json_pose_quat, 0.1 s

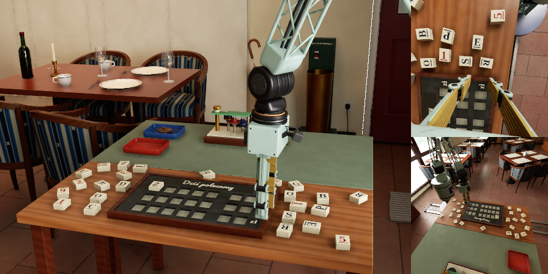R 578 -358 69, 3 -1 -100, 6 100 -1, 56. Base. Camera 351 854 690, 29 -90 -33, -95 -30 -2
{"arm": {"position": [0.578, -0.358, 0.069], "rotation": [0.016, 0.031, 0.999, -0.006], "gripper": 0.056}, "base": [0.000, 0.000, 0.000]}

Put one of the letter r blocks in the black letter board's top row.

{"arm": {"position": [0.533, -0.343, 0.061], "rotation": [0.000, 0.035, 0.999, -0.002]}}
